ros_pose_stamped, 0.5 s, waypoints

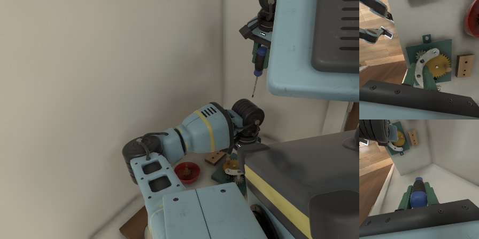R 618 -47 363, 28 -1 -96, 78 58 23, 29. L 479 41 65, -1 0 -100, 95 31 -1, 19. Base. Camera -118 282 695, 83 -7 -56, -15 -98 -9
right_pose: {position: {x: 0.6177, y: -0.0470, z: 0.3632}, orientation: {x: 0.454, y: 0.879, z: 0.063, w: 0.129}}
right_gripper: {position: 0.0291}
left_pose: {position: {x: 0.4792, y: 0.0415, z: 0.0646}, orientation: {x: -0.589, y: -0.808, z: 0.003, w: 0.001}}
left_gripper: {position: 0.0194}
base: {forward: 0.0000, left: 0.0000, turn_left: 0.000}

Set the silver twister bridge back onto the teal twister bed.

right_pose: {position: {x: 0.6175, y: -0.0471, z: 0.3638}, orientation: {x: 0.454, y: 0.879, z: 0.063, w: 0.129}}
right_gripper: {position: 0.0004}
left_pose: {position: {x: 0.4794, y: 0.0415, z: 0.0437}, orientation: {x: -0.592, y: -0.806, z: 0.003, w: 0.001}}
left_gripper: {position: 0.0000}
